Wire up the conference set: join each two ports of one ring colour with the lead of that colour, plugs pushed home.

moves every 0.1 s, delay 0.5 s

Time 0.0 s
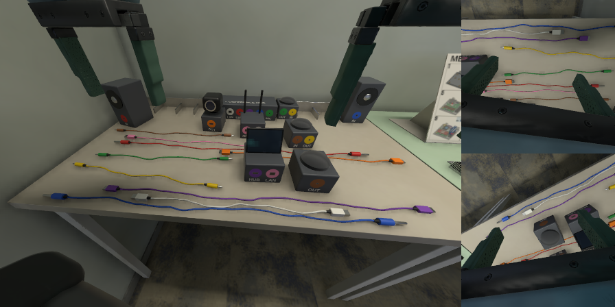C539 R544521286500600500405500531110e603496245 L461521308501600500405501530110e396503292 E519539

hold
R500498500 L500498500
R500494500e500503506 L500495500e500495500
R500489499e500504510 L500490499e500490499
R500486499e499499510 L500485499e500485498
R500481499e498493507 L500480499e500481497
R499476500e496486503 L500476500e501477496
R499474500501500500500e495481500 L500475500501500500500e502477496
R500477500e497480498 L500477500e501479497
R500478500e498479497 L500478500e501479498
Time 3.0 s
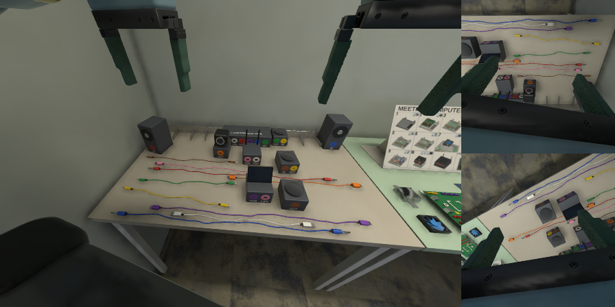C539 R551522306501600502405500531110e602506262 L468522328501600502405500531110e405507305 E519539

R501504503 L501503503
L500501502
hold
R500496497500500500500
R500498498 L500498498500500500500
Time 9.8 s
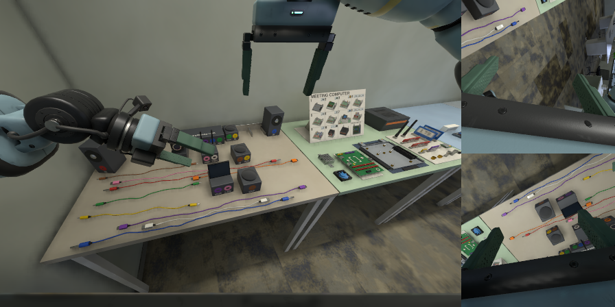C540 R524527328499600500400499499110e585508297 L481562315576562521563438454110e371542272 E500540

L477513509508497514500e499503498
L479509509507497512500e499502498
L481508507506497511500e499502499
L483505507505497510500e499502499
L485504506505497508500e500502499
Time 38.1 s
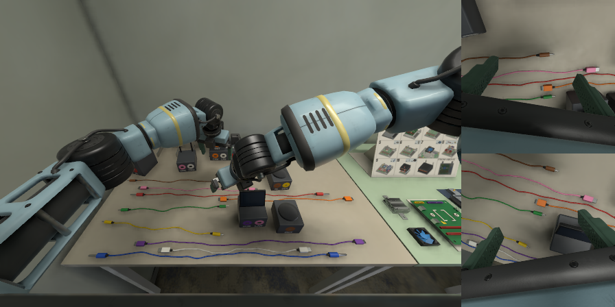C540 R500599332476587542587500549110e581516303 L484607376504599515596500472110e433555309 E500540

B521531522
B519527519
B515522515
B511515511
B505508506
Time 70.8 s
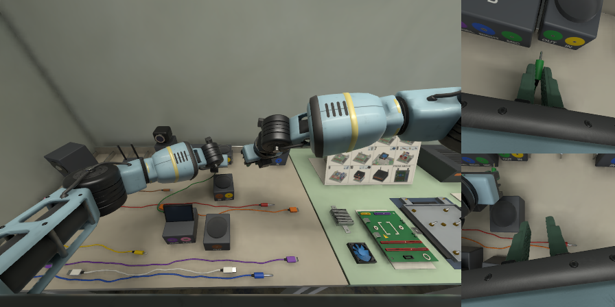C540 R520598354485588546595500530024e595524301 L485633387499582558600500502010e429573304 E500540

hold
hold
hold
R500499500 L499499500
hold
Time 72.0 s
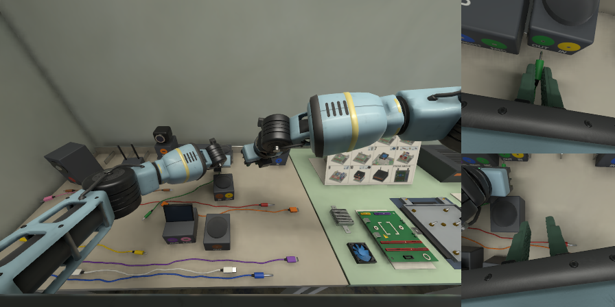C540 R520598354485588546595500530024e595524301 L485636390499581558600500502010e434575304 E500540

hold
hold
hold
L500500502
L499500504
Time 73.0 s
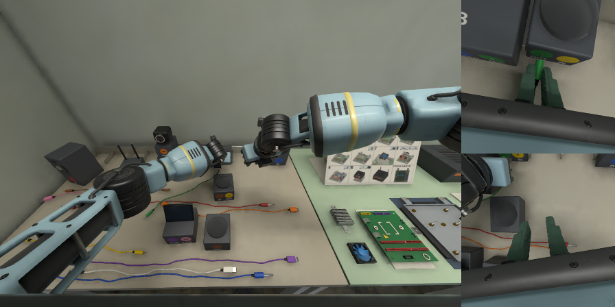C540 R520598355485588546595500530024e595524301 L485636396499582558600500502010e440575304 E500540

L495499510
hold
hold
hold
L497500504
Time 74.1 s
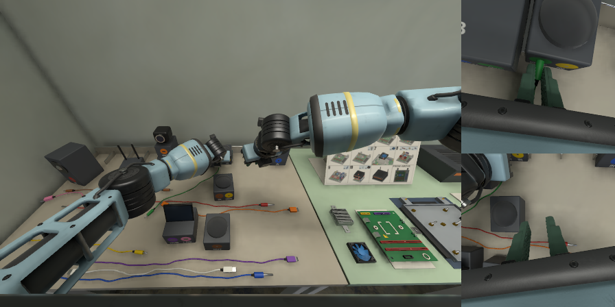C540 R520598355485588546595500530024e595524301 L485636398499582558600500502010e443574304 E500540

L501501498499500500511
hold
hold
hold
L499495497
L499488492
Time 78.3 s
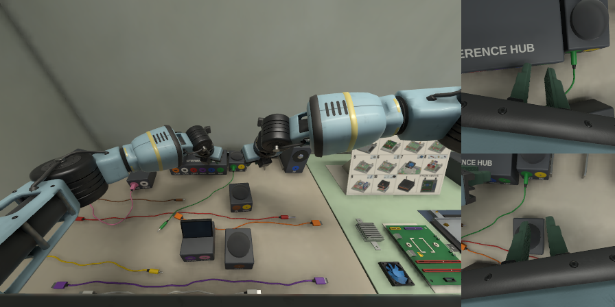C540 R520598355485588546595500530024e595524301 L481620380514588546596500472021e417565304 E500540

L494501488500519500500
L494501488501519500500
L494502488501519499500
L494502488500519499500
L493502487500519500500
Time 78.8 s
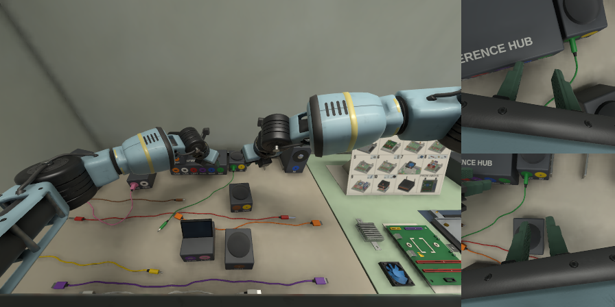C540 R520598355485588546595500530024e595524301 L479620376525587542586500450042e409566301 E500540

L493501487500519500500
L493501487500519499500
L494502488500519499500
L493502487500519499500
L493502487501519500500
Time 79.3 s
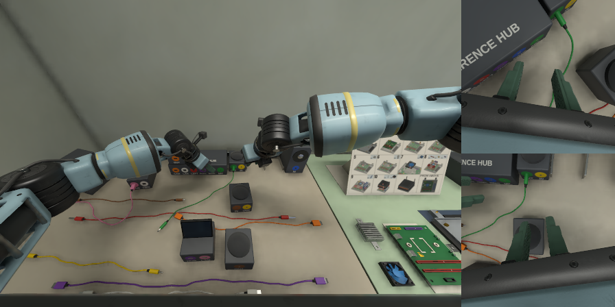C540 R520598355485588546595500530024e595524301 L476621369539587530561500421042e401567297 E500540

L493502487501519500500
L493502487500519499500
L492501487499519499500
L492502487500519500500
L493501487500519500500
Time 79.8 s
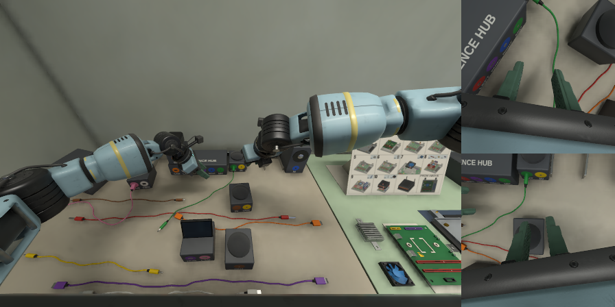C540 R520598355485588546595500530024e595524301 L472622361549586515529500404042e397569294 E500540

L492502486500519499500
L492502486500519499500
L491502487500519500500
L492501487499519500500
L492501486499519499500
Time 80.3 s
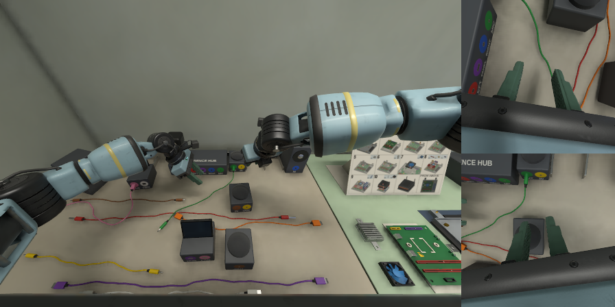C540 R520598355485588546595500530024e595524301 L469623355552586499498500400042e396570293 E500540

L491502487500519499500
L491502487500519500500
L491502487499519500500
L491501487499519500500
L491502487500518500500
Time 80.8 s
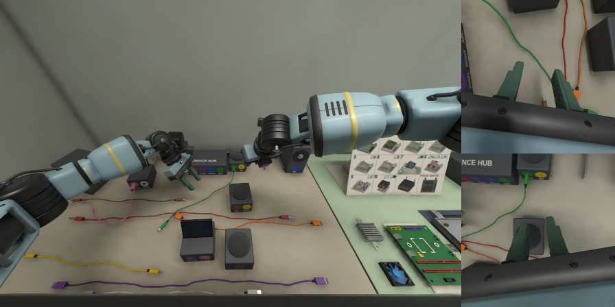C540 R520598355485588546595500530024e595524301 L464623348549585480463500407042e397571293 E500540

L490502487500518500500
L490502487499519500500
L490501488499519500500
L490501488499519499500
L490501488499519499500
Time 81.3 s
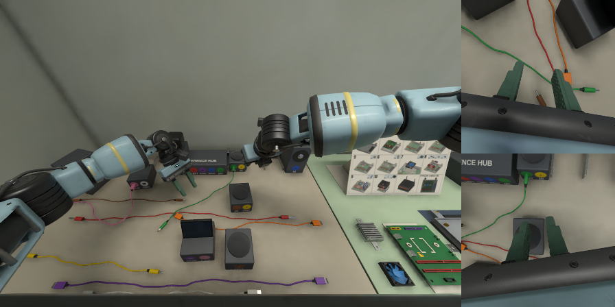C540 R520598355485588546595500530024e595524301 L459624340539584463431500428042e399571294 E500540

L490501488500519500500
L490501488500519500500
L490501488499519500500
L490502488499519500500
L490502489500519500500e500494502
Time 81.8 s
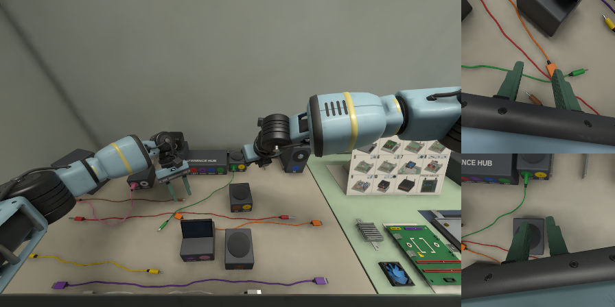C540 R520598355485588546595500530024e595524301 L454625333524583450410500457042e400571295 E500540

L489501489500519500500e499488503
L489500489499519500500e499487503
L490501489499519500500e499486503
L490502490499518500500e499488503
L489501490500518500500
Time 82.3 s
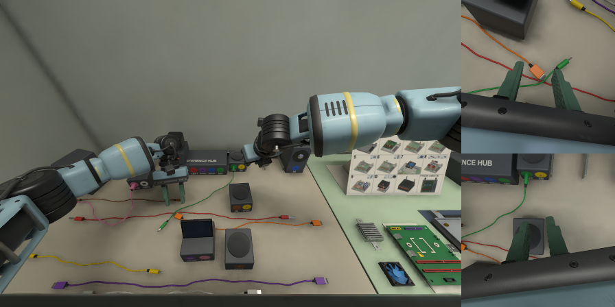C540 R520598355485588546595500530024e595524301 L449626327507583445401500488042e400569296 E500540

L489501490500519501500
L490502490499519501500e499493500
L491505491499518500500e500490502
L493513494500512500500e501497501
L496520496500506500500
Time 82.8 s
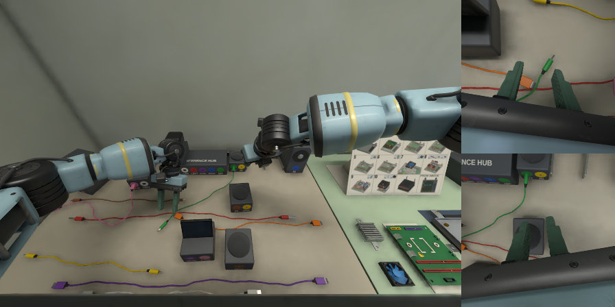C540 R520598354485588546595500530024e595524301 L443627321488583445403500522042e399563297 E500540

L499515499500503500500
hold
hold
hold
L500500500
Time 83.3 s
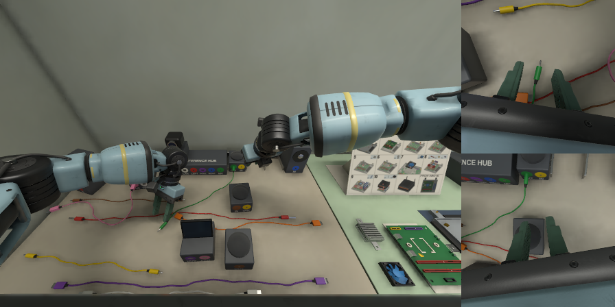C540 R520598355485588546595500530024e595524301 L438631317472582450413500549042e399562297 E500540

L499502500500500500481
L498510501
L497518502
L497520502
L498518502
L499516501
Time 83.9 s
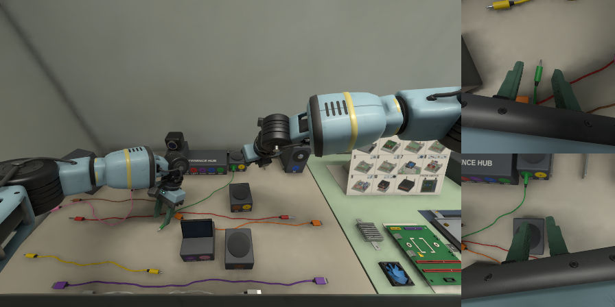C540 R520598355485588546595500530024e595524301 L438634317471582451414500551042e400563297 E500540

L500514500
L500507500
L500502500
L500501500500500500477
hold
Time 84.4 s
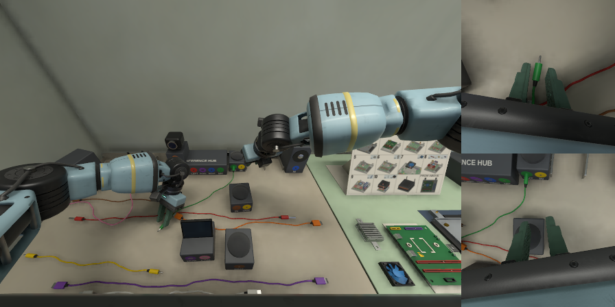C540 R520598355485588546595500530024e595524301 L437643317471582451414500551023e402568297 E500540

hold
hold
hold
hold
R500494495 L500489500
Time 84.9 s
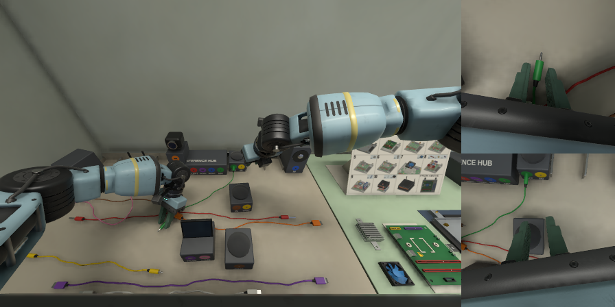C540 R520598355485588546595500530024e595524301 L437645318471582451414500551011e403568297 E500540

R500488489 L500478500500499500500
R500481483 L503471502500495500500
R500481479 L505475503500490500500
R500483483 L508484504500486500500
R500488488 L510492506499483500500
R500494494 L512497506499481500500
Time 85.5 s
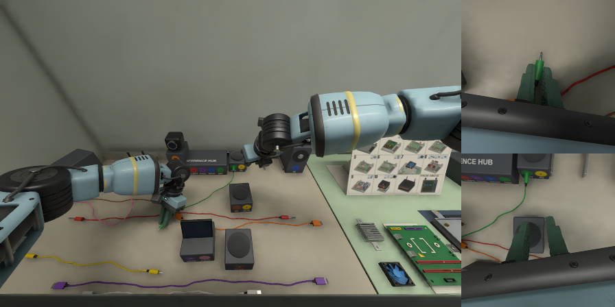C540 R520596352485588546595500530024e596523300 L437640318471582451414500551010e401566297 E500540

R500498498 L512497507500481500500
L511497507500481500500
L511497507500481500500
L511497506500481500500e499498500
L511497507500481500500
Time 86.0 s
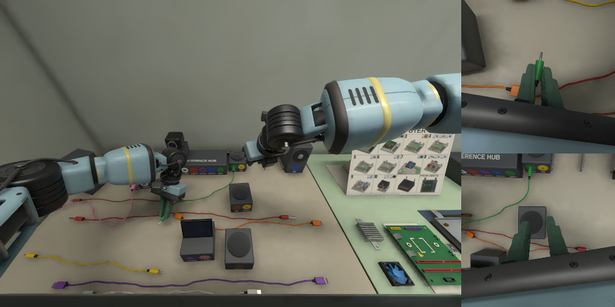C540 R520588345485588546595500530024e599518297 L442632320485582444403500526010e401564297 E500540

L511497507500482500500
L511497507500482500500
L511497508500481500500
L511497508500481500500
L511497508500481500500
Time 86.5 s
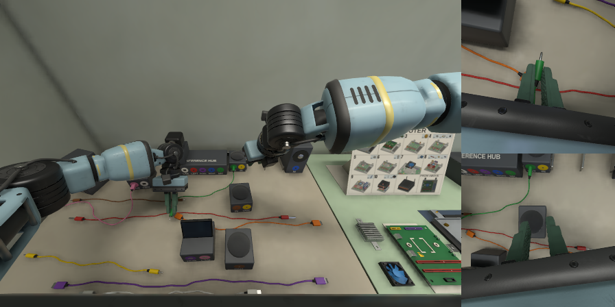C540 R520588345485588546595500530024e599518297 L448631324505582443400500491010e401564297 E500540

L511497508501481500500
L511497508501481500500
L511496509500482499500
L511496509500482499500
L510497509500481500500
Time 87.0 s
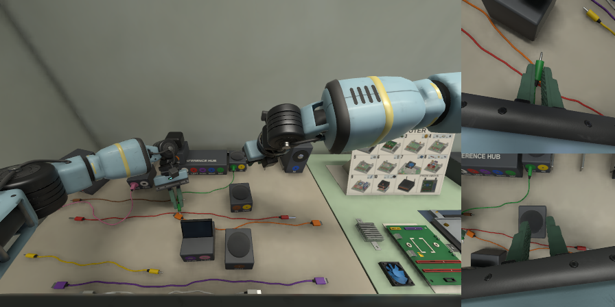C540 R520588345485588546595500530024e599518297 L454629329526582449411499454010e399565296 E500540

L511497509500481500500e493496497
L511497509500481500500
L510497510500481500500
L510497510500481500500
L510497510500482500500
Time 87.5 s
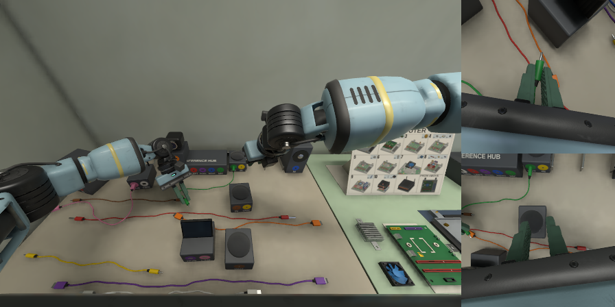C540 R520588345485588546595500530024e599518297 L460627333541582460430500429010e395565293 E500540

L509497510500482500500
L509498510500481499500
L509499510501481500500
L509500509500481500500
L509500510500481500500
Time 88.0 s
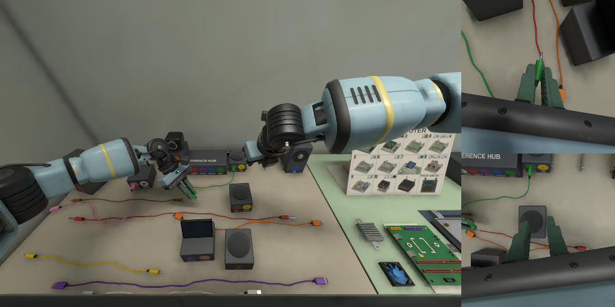C540 R520588344485588546595500530024e599518297 L465626338552582476459500409010e392564292 E500540

L509501510500482500500
L509501510500482500500
L509502509500481500500e500492502
L509501510500481500500
L508501510500481500500
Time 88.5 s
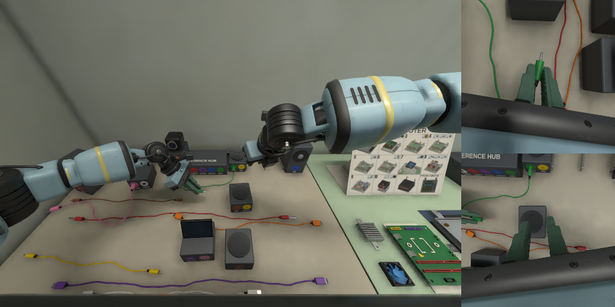C540 R520588344485588546595500530024e599518297 L470625344557582498497500400010e389563290 E500540

L508501510500481500500
L508502509500481499500
L508501509500481499500
L508502509500481500500
L507501510500481500500
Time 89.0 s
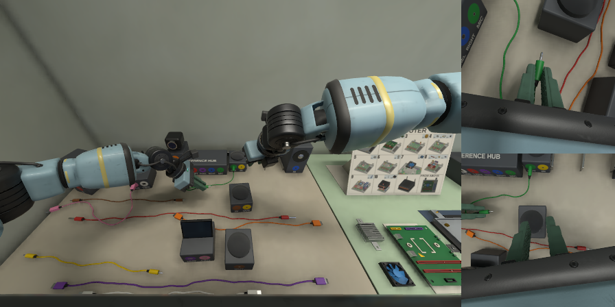C540 R520588344485588546595500530024e599518297 L474626349555582516528500404010e390560291 E500540

L507501510500481500500
L507502509500481500500e512502507
L507502509500481500500
L506501509500481500500
L506502509499481500500
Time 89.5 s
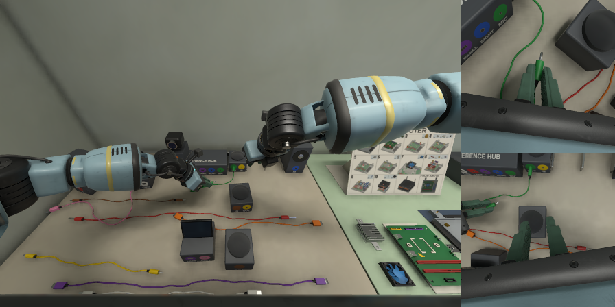C540 R520588344485588546595500530024e599518297 L478627354547582534559500419010e394557294 E500540

L506502509500481500500
L506502509500480500500
L506502508500480500500e520506508
L506501508500481500500e521504508
L506502508500482500500e522505507
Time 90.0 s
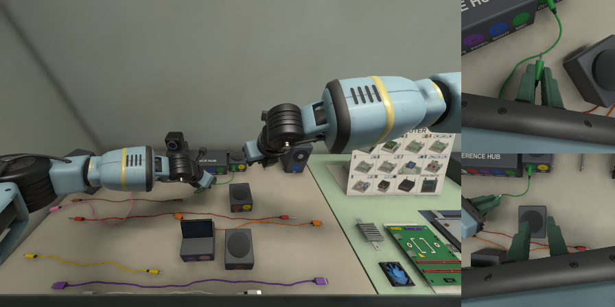C540 R520588344485588546595500530024e599518297 L482628359532582548583500445010e400561298 E500540

L506503507500481500500e523506506
L506503507500482500500
L505507511500485500500
L504512514499488500500
L502515514500493500500
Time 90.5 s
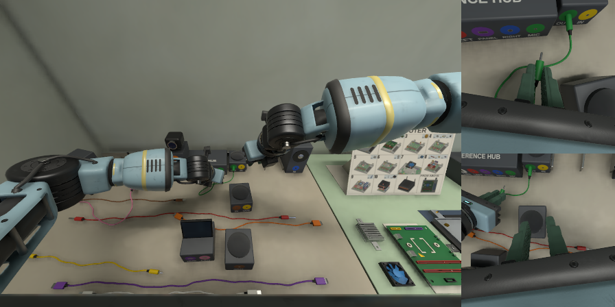C540 R520588344485588546595500530024e599518297 L485629364513582556597500477010e411565302 E500540

L500514513
L500510508500500500500
hold
hold
hold
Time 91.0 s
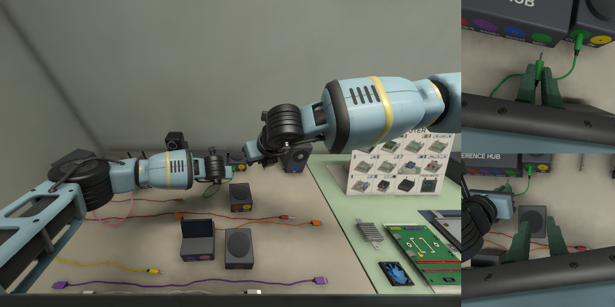C540 R520588345485588546595500530024e599518297 L487634371499582557600500502010e422569304 E500540

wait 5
L500502504
L499504508
L499503506
hold
hold
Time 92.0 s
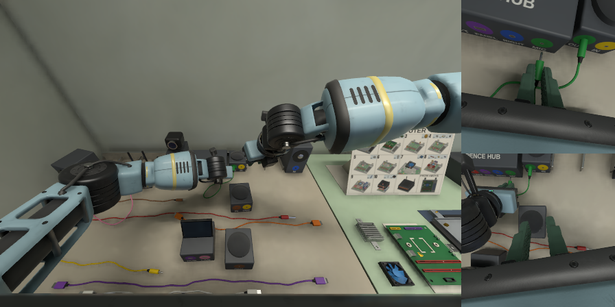C540 R520588345485588546595500530024e599518297 L487636373499582557600500502010e424570304 E500540

L499500506500499500500
L499500511
L499500511
L498500510501500501500
L497500511502499501500
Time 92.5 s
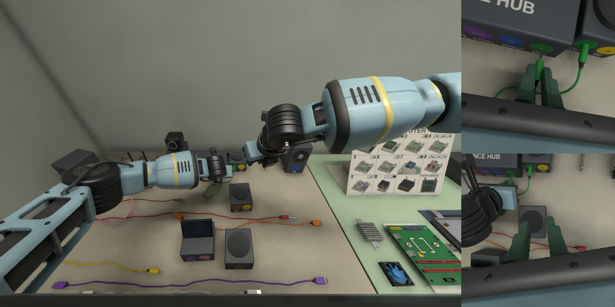C540 R520588345485588546595500530024e599518297 L487637375499582558600500502010e425571304 E500540

L496500512
L495499514502499500500
L494499513
L494499513
L494499513
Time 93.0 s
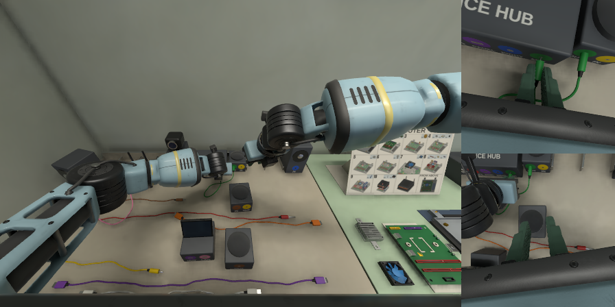C540 R520588345485588546595500530024e599518298 L487637379498582557600500503010e428571305 E500540

hold
hold
L496500506
L498501503501499500500
L499501500
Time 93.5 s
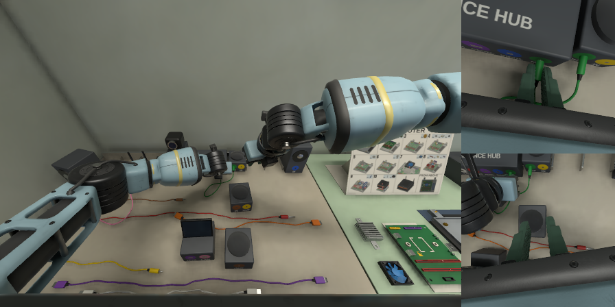C540 R520588345485588546595500530024e599518298 L486637380499582557600500503010e428571305 E500540

L500501498
hold
L500501498
hold
hold
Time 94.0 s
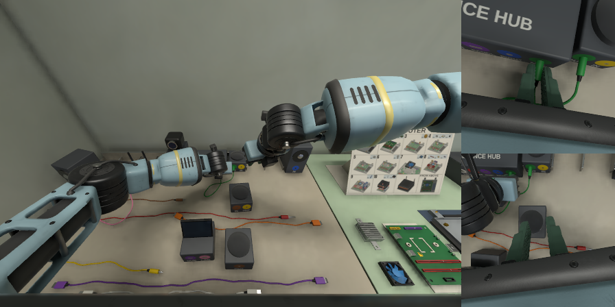C540 R520588345485588546595500530024e599518297 L487637380499582558600499503010e428571304 E500540

L500501498499500500510
hold
hold
hold
L500498499
L500492494
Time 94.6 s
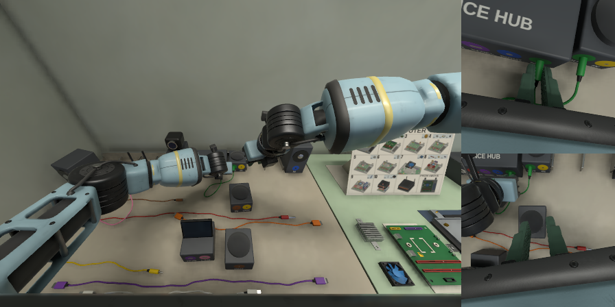C540 R520588345485588546595500530024e599518297 L487637379498582558600499504020e428571304 E500540

L500484489
L500479484499502500500
L497478480498505500500e480484500
L494480476497509500500e474483498
L492483473496513501500
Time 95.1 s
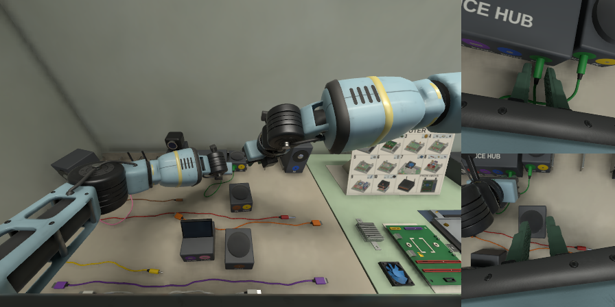C540 R520588345485588546595500530024e599518297 L487635377498582557600500504020e427571304 E500540

L491485472495515501500
L490487473495515501500
L492489479496512501500
L495493485496509500500
L498496492
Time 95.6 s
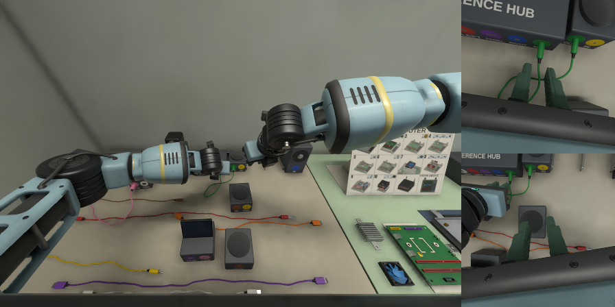C540 R520588345485588546595500530024e599518297 L485625366505584554600500491020e415563303 E500540

hold
L500500500500500501500
hold
hold
hold
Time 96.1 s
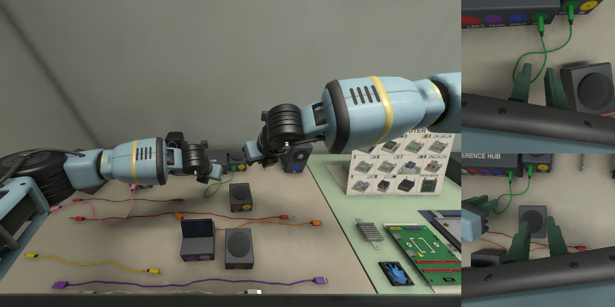C540 R520588345485588546595500530024e599518297 L481620356514588546596499472020e405559300 E500540

B500504505
B499510513
B498517522
B497523530
B497529536
B496532540
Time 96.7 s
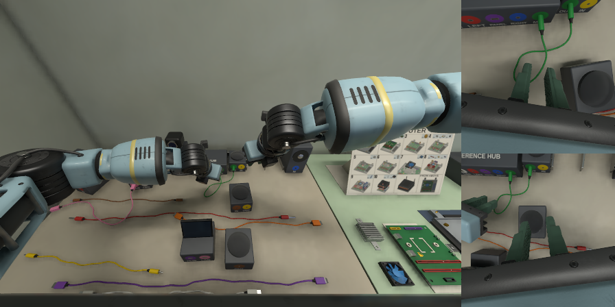C540 R520588345485588546595500530024e598518297 L481620356513588546596500472020e405559300 E500540

B496533543
B496533543
B496532541
B496529537
B497524531
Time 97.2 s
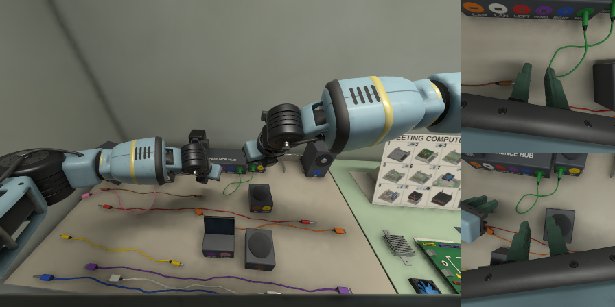C540 R520588345485588546595500530024e599518297 L481620356513588546596500472020e405559300 E500540

B498518524
B499511515
B499505506
hold
hold
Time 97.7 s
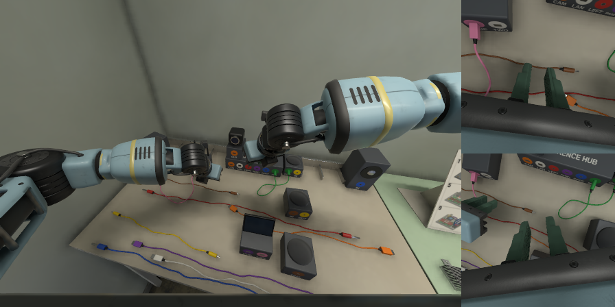C540 R521588345486588546595500530024e600518297 L482620356514588546596500472020e406559300 E500540

hold
hold
hold
R499496493 L504501500500505500521
R499491486 L509501500501510500500
